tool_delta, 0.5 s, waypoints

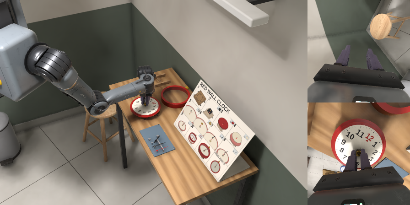R -51 1208 1321, 0 100 0, 94 0 -34, 16. L -570 1150 1539, 43 57 70, -47 80 -37, 50. Base. Camera 1279, 0 68 74, 100 0 0

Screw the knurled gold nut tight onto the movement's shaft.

R500500507500500500484 L500500500 B500500500
